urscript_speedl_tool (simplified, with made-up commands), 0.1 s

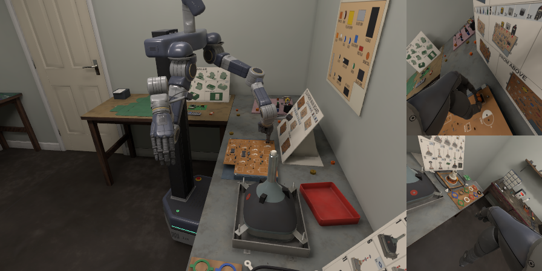R -139 434 725, 0 100 0, 15 0 -99, 96, tips 15 -12 123, 21 106 124, 4 106 125, -13 107 122, -28 104 102. L 319 646 1177, 0 100 2, -19 2 -98, 11, tips 15 -28 124, 15 -64 125, 7 -45 62, -10 -42 56, -22 -41 51. Base. Camera 1443, -3 46 89, 100 6 0

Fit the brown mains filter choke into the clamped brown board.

right: speedl(in_tool([0.000, 0.000, 0.000, 0.00, 0.00, 0.00]), a=5)
right: rq_move(0)
right: set_thumb([0.000, 0.000, 0.000])
right: set_index([0.000, 0.000, 0.000])
right: set_middle([0.000, 0.000, 0.000])
right: set_ring([0.000, 0.000, 0.000])
right: set_little([0.000, 0.000, 0.000])
left: speedl(in_tool([-0.005, 0.001, 0.020, 0.00, 0.00, 0.00]), a=5)
left: rq_move(255)
left: set_thumb([0.010, -0.101, -0.033])
left: set_index([0.021, 0.112, -0.051])
left: set_middle([0.000, 0.000, 0.011])
left: set_ring([0.002, 0.003, 0.013])
left: set_little([0.000, 0.000, 0.000])
set_base([0.000, 0.000, 0.00])
